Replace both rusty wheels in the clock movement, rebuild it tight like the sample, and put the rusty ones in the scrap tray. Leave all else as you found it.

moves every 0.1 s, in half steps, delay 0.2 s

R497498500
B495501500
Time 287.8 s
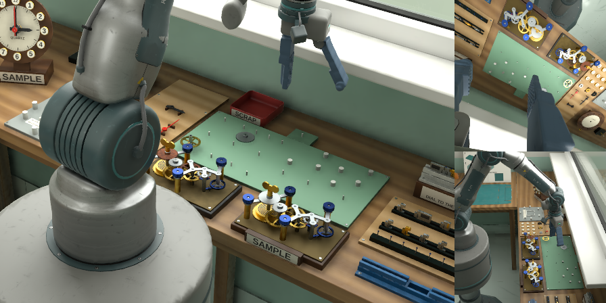C534 R538676567500600499405500532090e493552507

B483503500
B468506500
B455509499
R495494494 B449511499
B450510499
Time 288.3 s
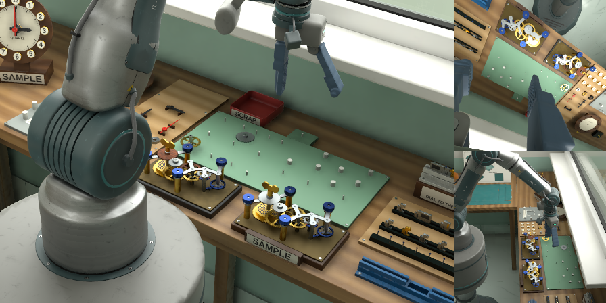C534 R533676559499600499405500532090e489552500

B458509500
B470506500
B486503500
hold
hold
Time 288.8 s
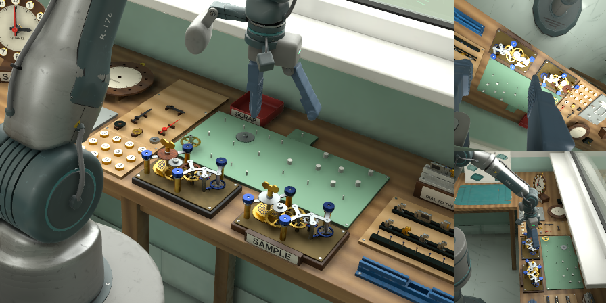C534 R521675539500600500405500533090e477552481

hold
hold
R477486510500502500460
R457478530500506500460
R441470544500508500460
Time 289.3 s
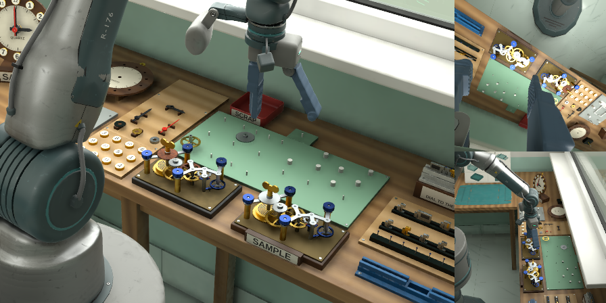C534 R522676540499600499406500533090e477552480

R432466549502510499460
R424462552502512499478
R419460556500512500500
R419460558501512502500
R419460558501512502500
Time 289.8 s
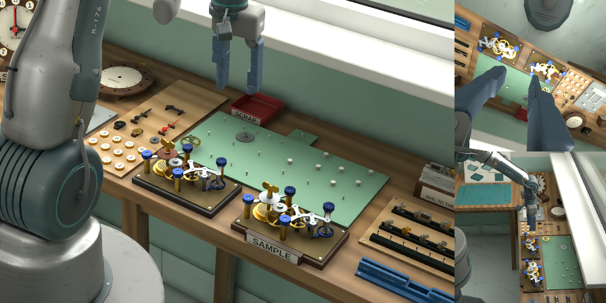C534 R502666554501600499409501542044e467550482

R420460557501512502500
R424462555501510502500
R433466548501510502500
R443470540501508502500
R456476531501506502500
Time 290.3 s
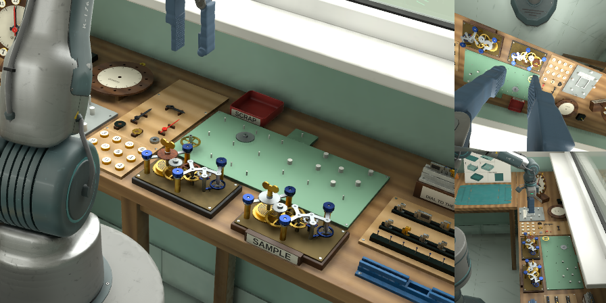C534 R482657570500600499414501552044e459551486

R468482524500504500500
R483490510
R494496502
R500498497501500502500
hold
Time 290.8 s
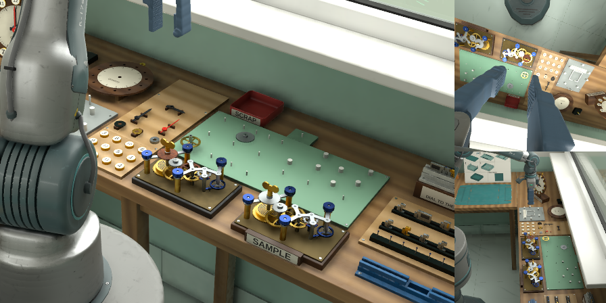C534 R474653575501600499416501555044e457552489

hold
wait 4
R501496494
hold
R499496496
hold
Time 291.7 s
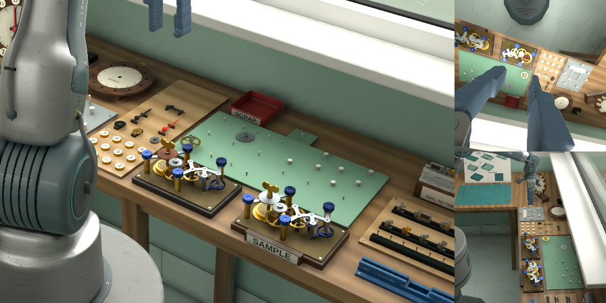C534 R475653575500600499416500555044e457552488

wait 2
R500502497
R500510497e501516504
R500522497e500530503
R500532497e500540503
R499538498e501544504
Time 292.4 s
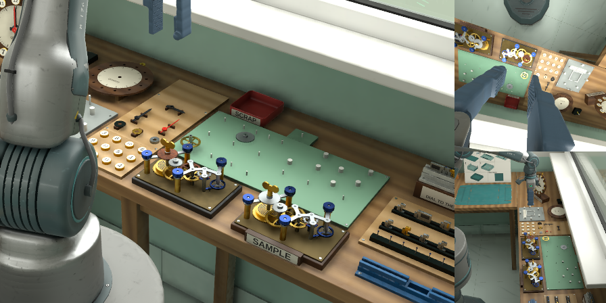C534 R475655575500600499416500555044e457552488

R499548498e502546506
R500550497e500546507
R500544497e501544504
R500538497e501544504
R500538497e501544504
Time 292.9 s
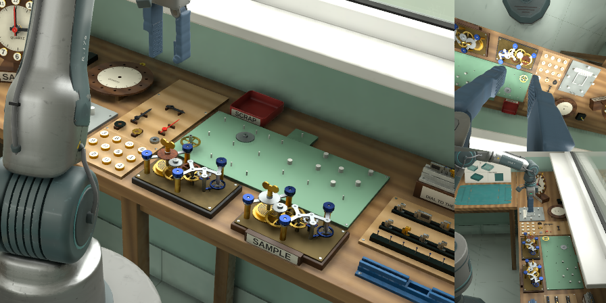C534 R475667575500600499416500555044e457564489

R500538497e501544504
R499540498e501544504
R499538498e501544504
R500540497e501544504
R500538497e501544504
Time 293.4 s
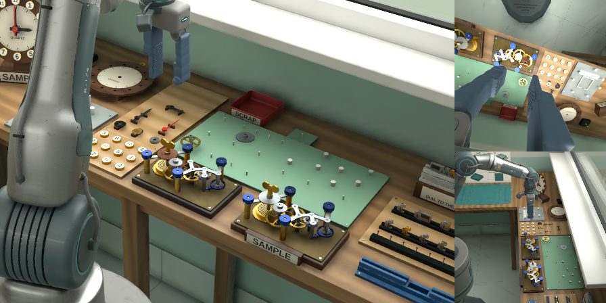C534 R475679575500600499416500555044e457575489

R500538497e501544504
R499536498e500544503
R499538498e500544503
R500538497e501544504
R500538497e501544504
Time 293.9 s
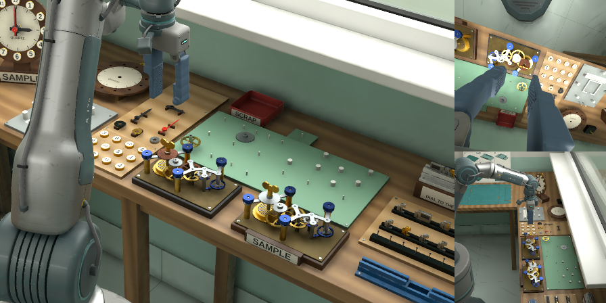C534 R474691575500600499416500555044e457588489

R500540497e501544504
R499540498e501544504
R499540498e501544504
R502538499e501544504
R502536499e501544502
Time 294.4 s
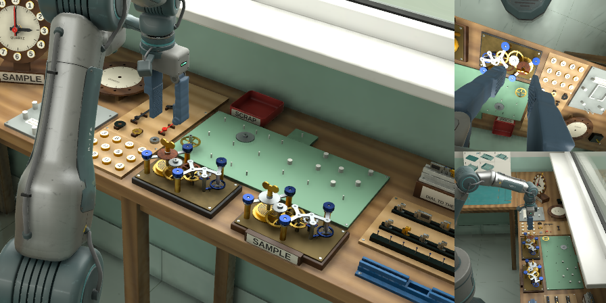C534 R474701575500600499416500555044e457597489

R500532497e500544500
R499524498e500538500
R499514498e500524500
hold
hold
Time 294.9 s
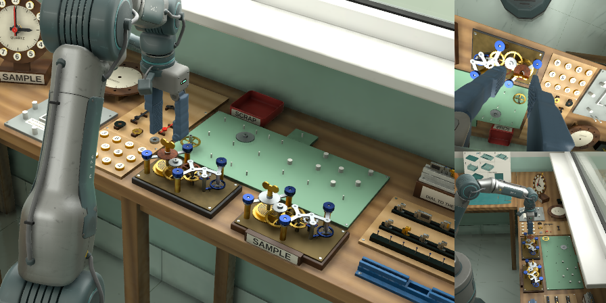C534 R475710575500600499416500555044e457608488

hold
hold
R504504502
R504510505501502502500
R502520503
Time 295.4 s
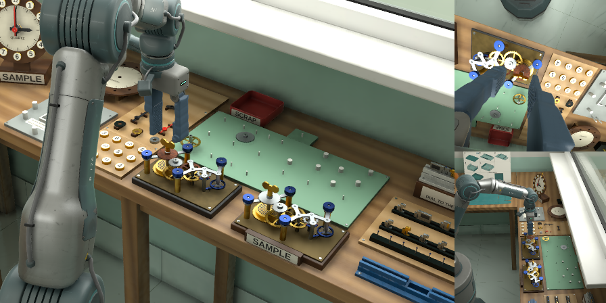C534 R475710575500600499416500555044e457609488

R500526500
R500524497
R502516499
R502510499
R500508497
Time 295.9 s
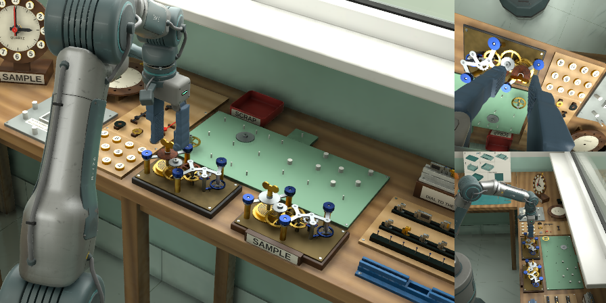C534 R475717576499600500417500555044e458611491

R500508497
R502506496
hold
hold
R500498497500500500482
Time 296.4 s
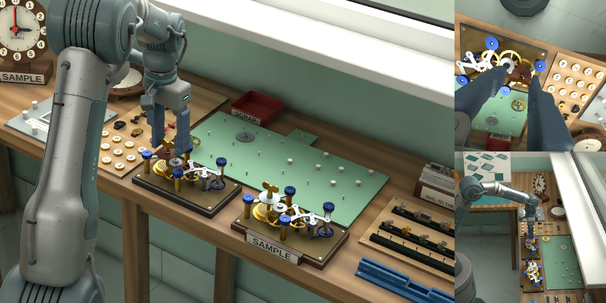C534 R475719576499600500417500555045e458611492

hold
hold
hold
hold
hold
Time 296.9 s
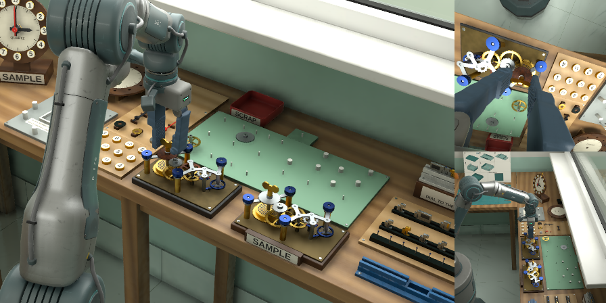C534 R476719575499600500417499555034e458611492

R499498498502500499490
hold
R499492498
R500486497
R500480497
R500478497
R500480500
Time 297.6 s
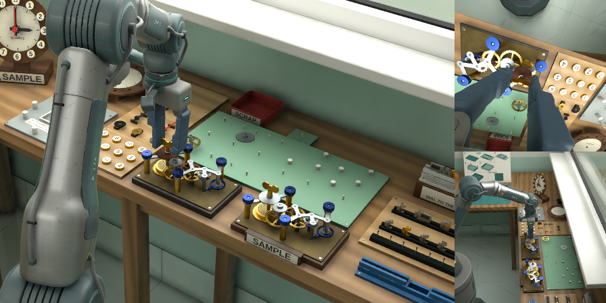C534 R476717575500600500417499555034e458610490

R500482500
hold
hold
R500498497
hold
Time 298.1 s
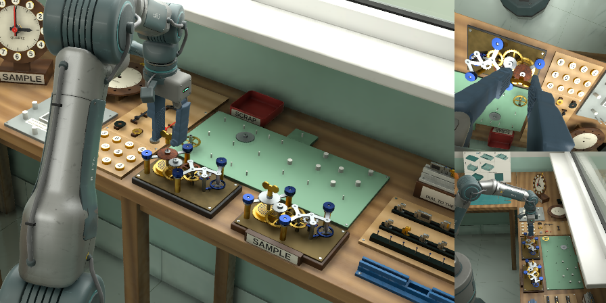C534 R476714575500600500417500555034e457610490

R503496498
R517498492
R535500486
R554500479
R568500474
R583502468499500498500
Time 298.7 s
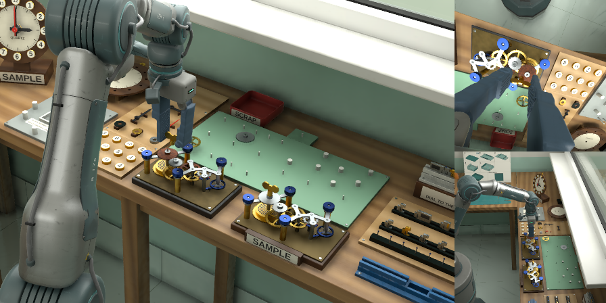C534 R479714574500600501417499555034e459610489

R594502465
R597502462
R597502462
R598502464
R598502464
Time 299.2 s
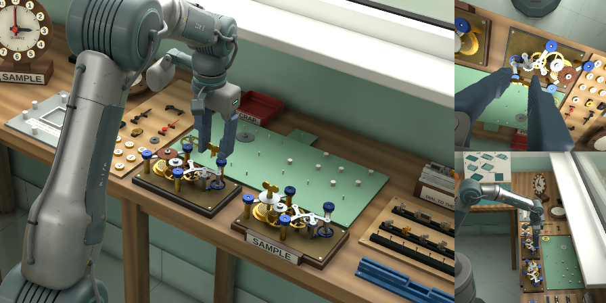C534 R502715566499600500417499555034e467610486

R598502464
R596504465
R596506465
R594512465
R588528467
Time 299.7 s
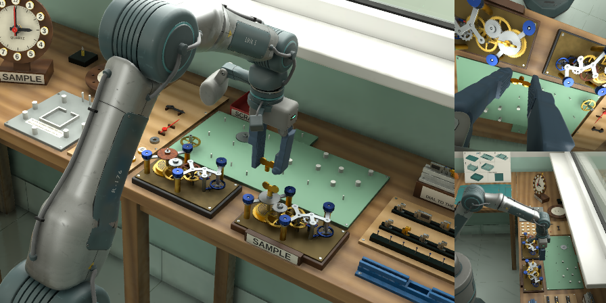C534 R531717556499600500417499555034e481614485

R580542470
R566548475
R553544480
R541534484
R529524488
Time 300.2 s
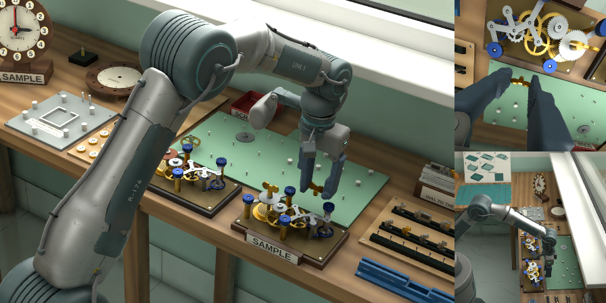C534 R552725549499600500417499555034e492620486

R515512494
hold
hold
hold
hold
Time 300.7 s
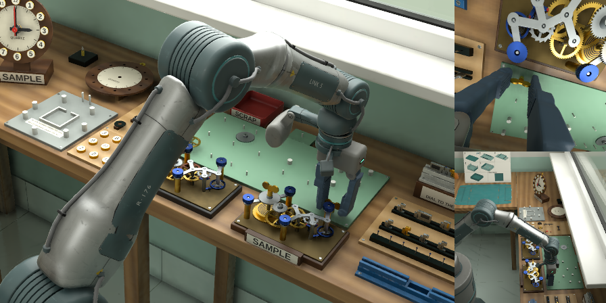C534 R559732547500600500417500555034e497624487

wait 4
R494496499
hold
hold
hold
R497502500
R497506500
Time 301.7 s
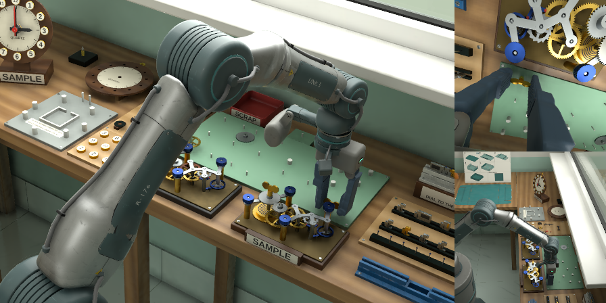C534 R558732547500600500417500555034e497623487

R499506498
R499504498
hold
R497498500500500500510
hold
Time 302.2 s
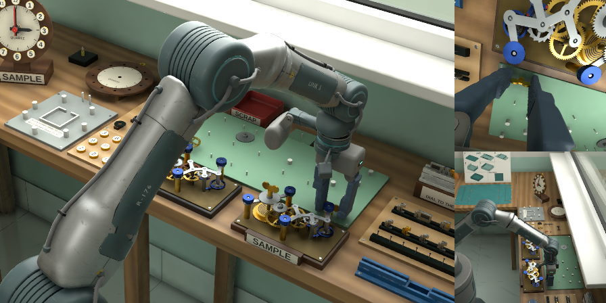C534 R558733547500600500417500555034e497624488

hold
hold
hold
hold
R496498501
R494496502
